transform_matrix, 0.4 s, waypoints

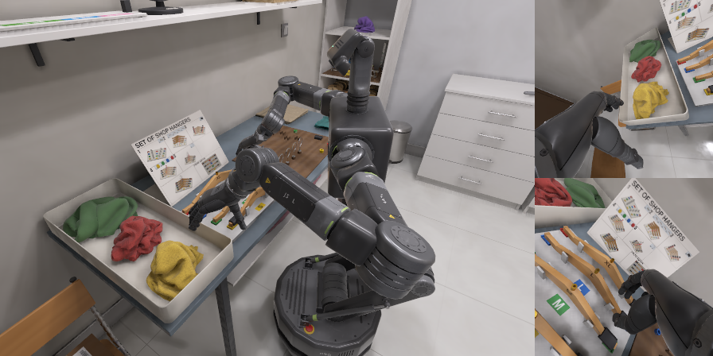R 408 -145 152, 0 -1 -100, 99 -14 0, 36, tips 15 21 124, 24 72 125, 6 72 125, -10 40 66, -21 39 59. L 356 382 294, 0 0 -100, -100 0 0, 96, tips 15 12 123, 21 -106 124, 4 -106 125, -13 -107 122, -28 -104 102. Base. Camera 145 896 806, 14 -81 -57, -99 -17 0
right matrix: 0.142 0.990 0.001 0.408 0.990 -0.142 -0.011 -0.145 -0.011 0.002 -1.000 0.152; gripper: 0.036; thumb: 0.015 0.021 0.124; index: 0.024 0.072 0.125; middle: 0.006 0.072 0.125; ring: -0.010 0.040 0.066; little: -0.021 0.039 0.059
left matrix: 0.000 -1.000 -0.002 0.356 -1.000 0.000 -0.004 0.382 0.004 0.002 -1.000 0.294; gripper: 0.096; thumb: 0.015 0.012 0.123; index: 0.021 -0.106 0.124; middle: 0.004 -0.106 0.125; ring: -0.013 -0.107 0.122; little: -0.028 -0.104 0.102
base: 0.000 0.000 0.000

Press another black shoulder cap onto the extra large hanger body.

right matrix: 0.002 1.000 0.003 0.406 1.000 -0.002 0.000 -0.145 0.000 0.003 -1.000 0.152; little: -0.020 0.039 0.058
left matrix: 0.000 -1.000 -0.002 0.355 -1.000 0.000 -0.004 0.382 0.004 0.002 -1.000 0.294
